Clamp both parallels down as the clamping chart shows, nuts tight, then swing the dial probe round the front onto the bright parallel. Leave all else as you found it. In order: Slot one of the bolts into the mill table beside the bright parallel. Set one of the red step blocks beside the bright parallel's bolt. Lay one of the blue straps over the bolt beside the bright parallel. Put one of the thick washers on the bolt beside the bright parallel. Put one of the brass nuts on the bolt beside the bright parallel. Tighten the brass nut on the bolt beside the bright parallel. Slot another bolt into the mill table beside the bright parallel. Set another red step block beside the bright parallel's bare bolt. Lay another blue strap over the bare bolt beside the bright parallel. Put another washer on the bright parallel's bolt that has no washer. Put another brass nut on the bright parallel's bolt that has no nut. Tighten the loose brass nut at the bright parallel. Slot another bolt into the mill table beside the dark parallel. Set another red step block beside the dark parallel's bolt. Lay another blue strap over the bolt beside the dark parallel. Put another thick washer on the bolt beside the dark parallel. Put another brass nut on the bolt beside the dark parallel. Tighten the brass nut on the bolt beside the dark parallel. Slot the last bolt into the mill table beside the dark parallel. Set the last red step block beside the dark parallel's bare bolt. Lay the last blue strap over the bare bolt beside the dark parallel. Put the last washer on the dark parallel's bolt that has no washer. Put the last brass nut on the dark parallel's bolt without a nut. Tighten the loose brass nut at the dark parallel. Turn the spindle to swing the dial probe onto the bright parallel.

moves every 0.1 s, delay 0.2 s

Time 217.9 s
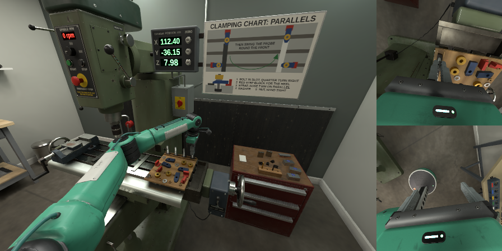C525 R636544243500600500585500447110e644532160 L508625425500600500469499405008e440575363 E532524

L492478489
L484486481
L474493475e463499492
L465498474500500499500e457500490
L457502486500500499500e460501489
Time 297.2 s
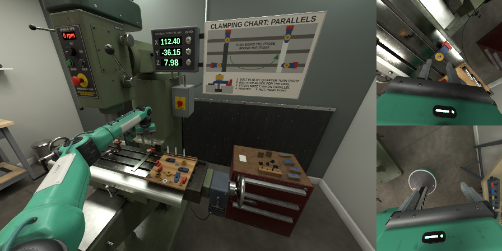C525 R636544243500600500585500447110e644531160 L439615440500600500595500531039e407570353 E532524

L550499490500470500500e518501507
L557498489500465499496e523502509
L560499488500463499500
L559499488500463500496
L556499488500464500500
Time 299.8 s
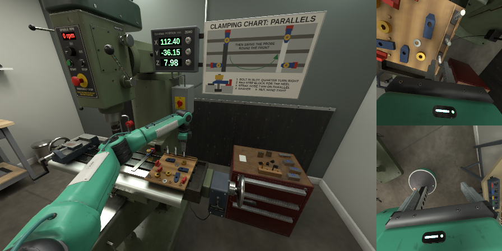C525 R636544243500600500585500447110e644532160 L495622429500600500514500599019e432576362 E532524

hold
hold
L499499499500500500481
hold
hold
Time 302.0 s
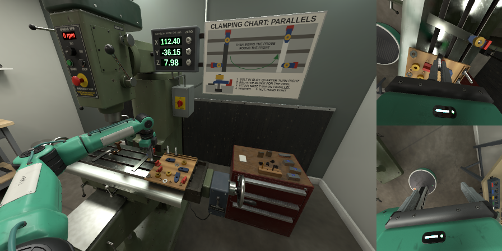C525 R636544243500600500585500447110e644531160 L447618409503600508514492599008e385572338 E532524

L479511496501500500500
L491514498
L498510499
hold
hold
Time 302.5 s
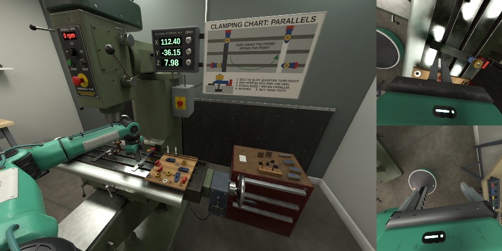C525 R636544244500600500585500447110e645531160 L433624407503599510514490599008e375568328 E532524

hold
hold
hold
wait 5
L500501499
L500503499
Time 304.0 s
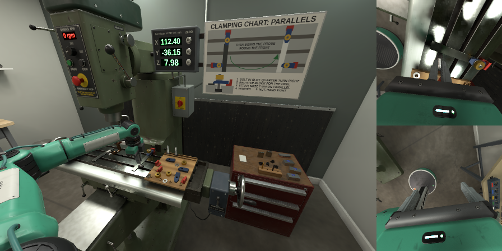C525 R636544243500600500585500447110e644531160 L434626407503599510514490599008e375569328 E532524

L500503499
L500502498
L500501498
L500501498
L500501497
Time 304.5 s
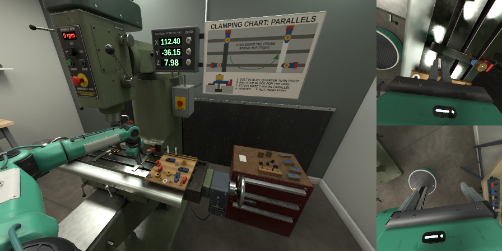C524 R636544243500600500585500447110e644531161 L434628407503599510514489599008e375569328 E532524

L499502497
L499501497
L499500498498500501500
L500501499495500502500
L500502500493500502500
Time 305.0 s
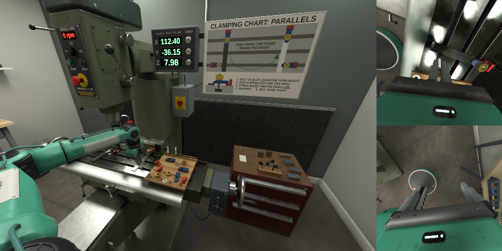C525 R636544243500600500585500447110e644531160 L434628406503599510514489598008e374569327 E532524

L500503501493500502500
L500503500495500502500
L500503500
L499504499
L499504499
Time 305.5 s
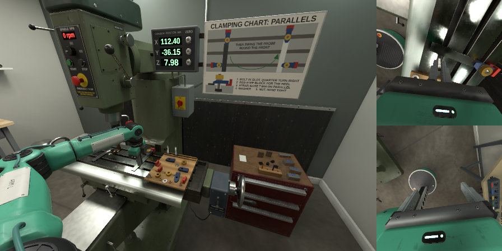C525 R636544243500600500585500447110e644531160 L434630407500600500514500599008e379571332 E532524

L499504499
L500504499
L500504499
L500504499
L500503499
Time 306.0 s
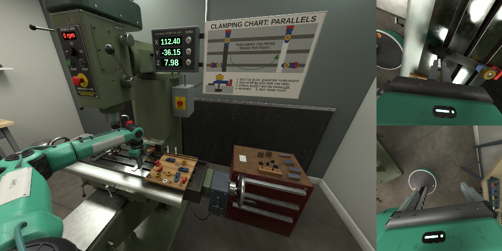C525 R636544243500600500585500447110e644531160 L434633408500600500514500599008e379572332 E532524

L500504499
hold
hold
hold
L500503499500512500500
L500502499500526500500
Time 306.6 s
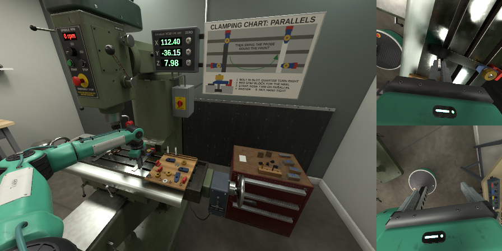C524 R636544244500600500585500447110e644531161 L433634408500600501514499599008e379572333 E532524

L500501499500540500500
L499501500500550500500e502498503
L500501500500556500500
L500501500500557500500
L500501499500552500500
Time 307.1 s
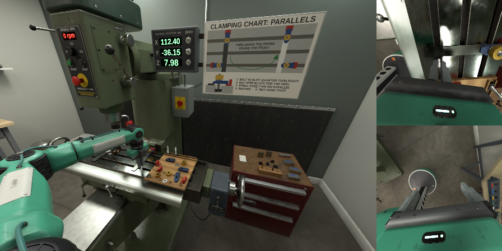C524 R636544244500600500585500447110e644531161 L434634408500600500564500577008e379572333 E532524

L501501500500546499500
L501501499500537499500
L501501499501528499500
L501501499500520500500
L500501500500513500500
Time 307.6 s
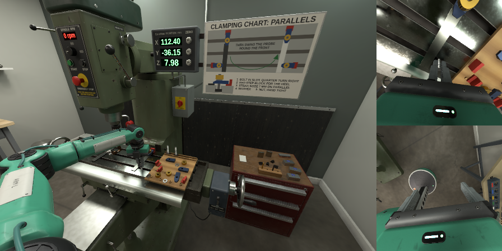C524 R636544244500600500585500447110e644531161 L434634408501600499600499498008e380572334 E532524

hold
hold
hold
L500499500500500500500
hold
hold
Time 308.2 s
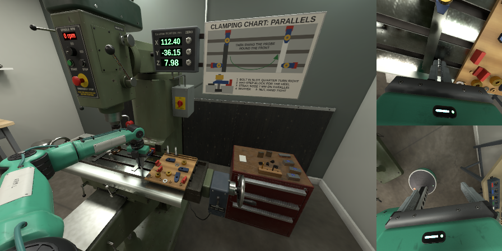C524 R636544244500600500585500447110e644531161 L434634408500600499598499478008e380572334 E532524

hold
L500499499500500500500
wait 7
L500499499500500500516
hold
hold
hold
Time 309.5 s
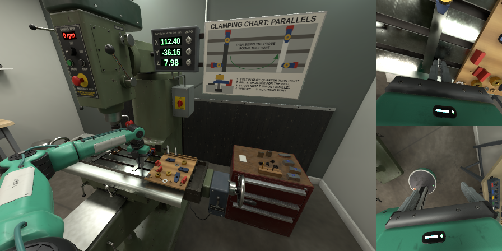C524 R636544243500600500585500447110e644531160 L434634408500600499598500478021e380572333 E532524

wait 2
L499488499501501499500
L500479499
L505478496501499499500
L514483492500495500503
L527490487500486500500
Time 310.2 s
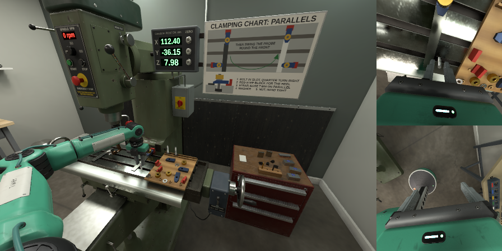C525 R636544243500600500585500447110e644531160 L434629408501600500597499478024e379571333 E532524

L540497482500476500503
L550501477500468500500
L557502473500463500503
L559501472500461499500
L559501472500460499504e527509521
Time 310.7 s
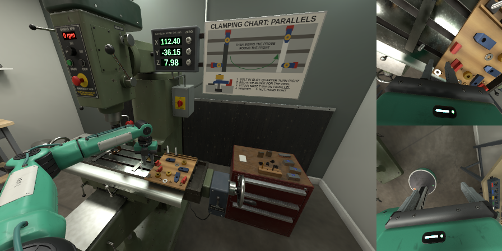C525 R636544243500600500585500447110e644531160 L454625399501600500598499518033e385574338 E532524

L557501473499461499500e531510522
L554501475499464499500e534510522
L547502478500469499500
L539501481500474500503
L527500486500481500500
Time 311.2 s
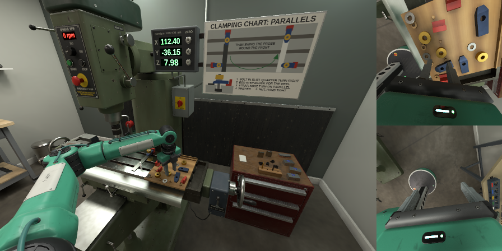C525 R636544243500600500585500447110e644531160 L485627385501600501563499577037e401579349 E532524

L518499490500487499500
L509500494500493499500
L503500497499497500500
hold
L500499500
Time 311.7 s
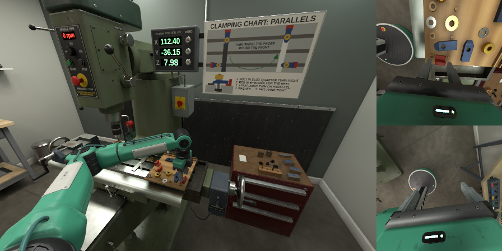C525 R636544243500600500585500447110e644531160 L496627380501600501541499591040e407582352 E532524

hold
hold
L500505500
L501511501500499500500
L501512501
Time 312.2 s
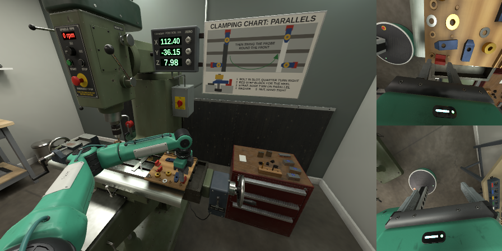C525 R636544243500600500585500447110e644531160 L497627380501600500540500592040e408582353 E532524

L500510500
L499506499
L499502499
hold
L499500499500500500460
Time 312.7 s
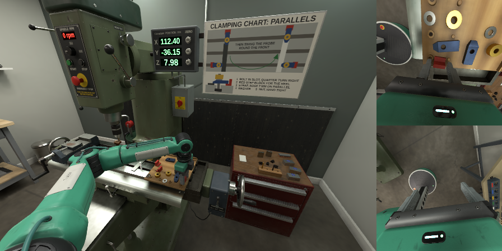C525 R636544243500600500585500447110e644531160 L497632380501600500539500592040e408584352 E532524

hold
hold
hold
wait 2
L499488500
L498478500
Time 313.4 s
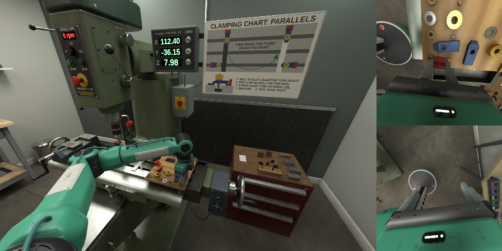C525 R636544243500600500585500447110e644531160 L497633380501600500539500592029e408584353 E532524

L490477503
L480483508500499501500
L467490514500498500500
L455496520500498500500
L446498523500498500500
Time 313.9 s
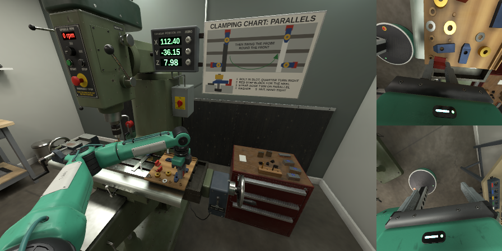C524 R636544243500600500585500447110e644531160 L493625382500600500539500592029e406581352 E532524

L442498525500497500500e468487480
L441498525500497500500
L442497525501497501500
L448498522501497501500
L456499519500498500500
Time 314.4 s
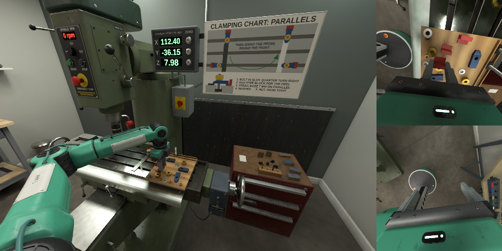C525 R636544243500600500585500447110e644531160 L462624396500600500534500594029e387574340 E532524

L470507513500499500500
L481515507
L492518502
L498515500
L500509499
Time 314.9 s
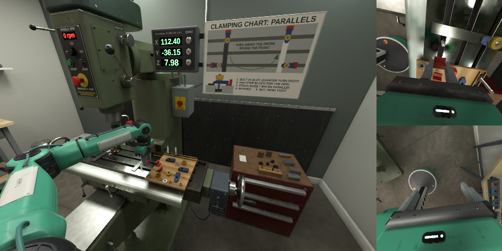C525 R636544243500600500585500447110e644531160 L444628404500600500531500595029e382573335 E532524

L500503499
hold
hold
L501503498
L501507498
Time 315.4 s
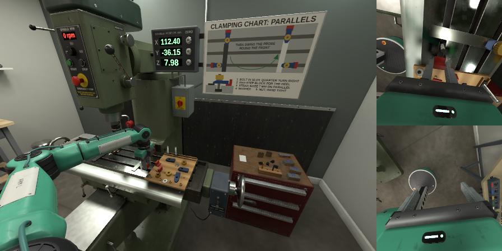C525 R636544243500600500585500447110e644531160 L444632404500600500531500595029e382574335 E532524

L501508499
L500506499
hold
hold
L500499499
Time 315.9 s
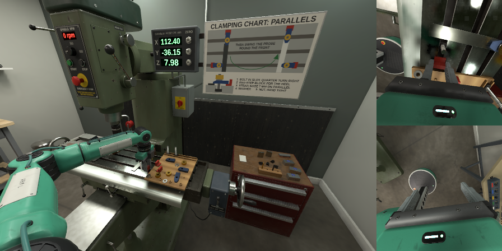C525 R636544243500600500585500447110e644531160 L444635404500600500531500595029e382575335 E532524

hold
hold
L500499499500499500510
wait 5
L499488499
L500476499
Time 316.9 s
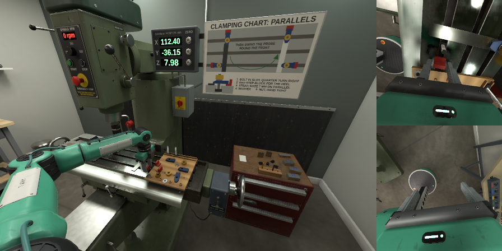C525 R636544243500600500585500447110e644531160 L444635404500600500530500595039e382575335 E532524

L502472500
L507476503
L517487509
L528497516500500500497e526506522
L537503522500499500500e535509527
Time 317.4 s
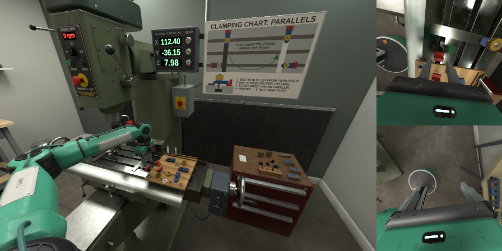C524 R636544243500600500585500447110e644531161 L446625405500600500530500595039e383574337 E532524

L542503525500498500500e541511528
L540503522e540509525
L533502518501499500500
L524501513
L516500509501499499497
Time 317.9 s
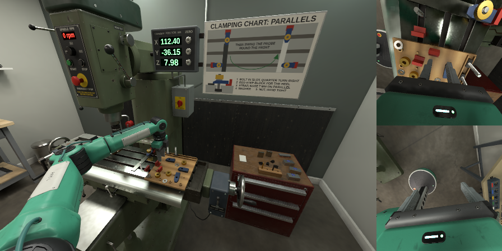C525 R636544243500600500585500447110e644531160 L465626416500600499529501596036e401578349 E532524

L508500505501499499497
L503499501
L501499499
hold
hold
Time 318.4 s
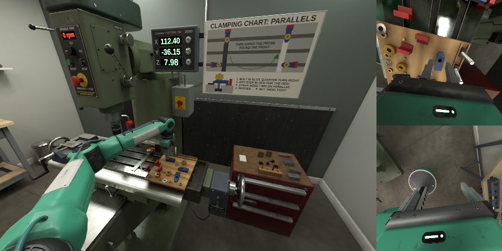C525 R636544243500600500585500447110e644531160 L473626421501600500527500596033e409579354 E532524

L500508500500500501500
L501516500
L501518500
L499514499
L499507499
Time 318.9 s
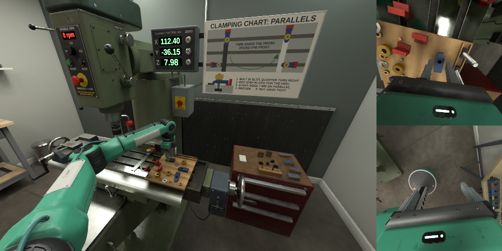C525 R636544243500600500585500447110e644531160 L473631422500600500527500596033e410580354 E532524

L499502499
hold
L500500499500499500467
hold
L499499499500500500500
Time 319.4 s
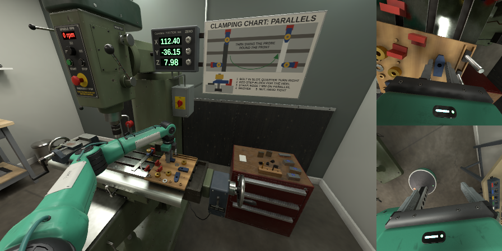C525 R636544243500600500585500447110e644531160 L473634422500600500527500596033e410582354 E532524

hold
hold
hold
L500488499
L498479499
L492477497
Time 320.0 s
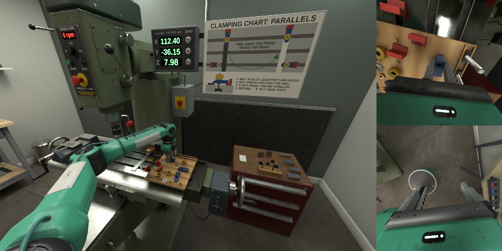C525 R636544243500600500585500447110e644531160 L473634422500600500527500596023e410582353 E532524

L484482494
L473489490500501499500
L462495487500502499500
L455497485e465489480
L454497485500502500500e467490479
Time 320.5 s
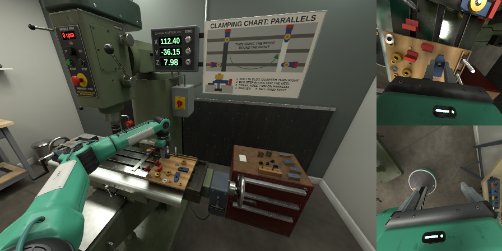C525 R636544243500600500585500447110e644531160 L464626419500600500528500596023e404579351 E532524

L459497486e472493480
L467498488e478494483
L475498491500501500500e485495488
L482499493e490496492
L491498496
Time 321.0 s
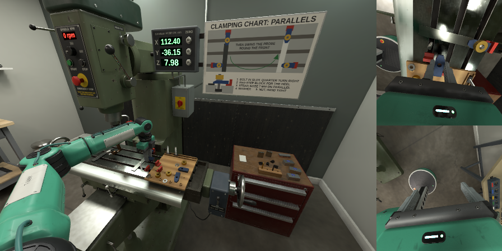C525 R636544243500600500585500447110e644531160 L443625412500600501530499595023e387574340 E532524

L497498498
hold
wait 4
L500498499
hold
hold
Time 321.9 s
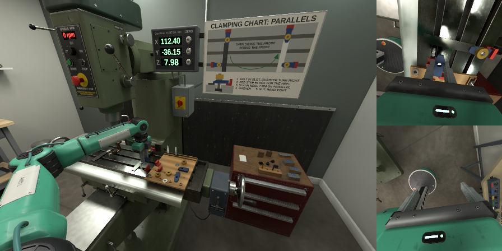C525 R636544243500600500585500447110e644531160 L440625411500600500530499595023e383573337 E532524

hold
L498499498
L496499497
L495499496
L495499496
L495499496499500500500
L495498496
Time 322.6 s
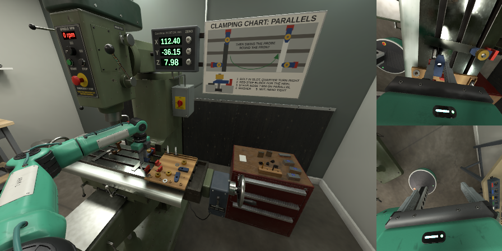C525 R636544243500600500585500447110e644531160 L438625410500600500531499595023e382572336 E532524

L495498497
L496499497
L496500497500501500500
L496500496
L495500496
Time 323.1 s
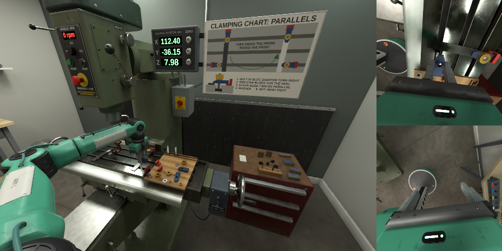C525 R636544243500600500585500447110e644531160 L436625409500600499531500595023e381572334 E532524

L496500496
L498500497
L500500498
L501501499
L501501499
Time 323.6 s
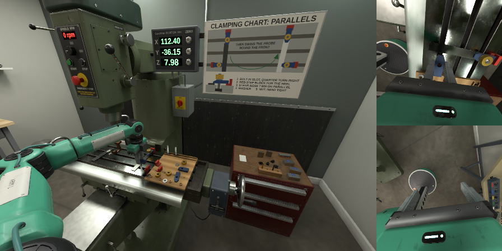C525 R636544243500600500585500447110e644531160 L434626408500600499531500595023e379571333 E532524

L501500499
L501500498
L500501498
L499502499
L499502499
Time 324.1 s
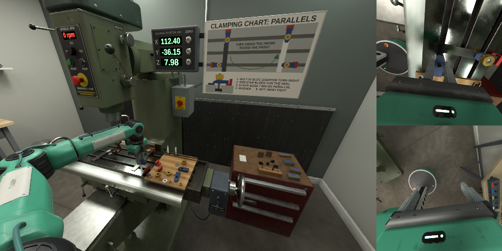C525 R636544243500600500585500447110e644531160 L435627408500600499531501595023e380571333 E532524

L500503499
L500504499
L500504499
L499504499
L499504499
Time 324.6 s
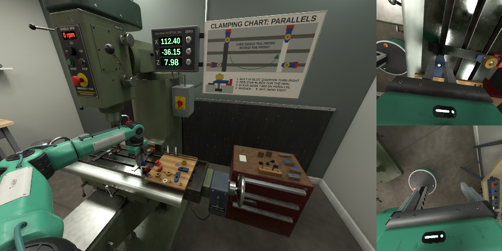C525 R636544243500600500585500447110e644531160 L435630408500600499531501595023e380572333 E532524

L500504499
L500504499
L500504499
L500504499
L500504499
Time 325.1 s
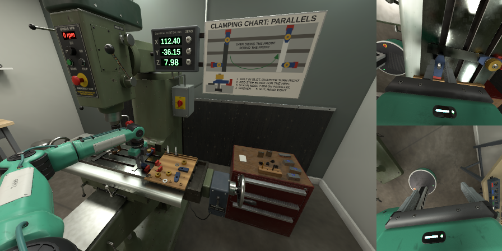C525 R636544243500600500585500447110e644531160 L435633408500600499531501595023e380572333 E532524

L500504499
L500504499
L500503499
L500499499
hold
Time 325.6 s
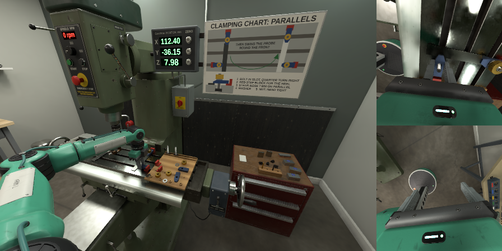C524 R636544243500600500585500447110e644531161 L435635408500600500531500595023e380573333 E532524

hold
hold
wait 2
L499499499500500500510
hold
hold
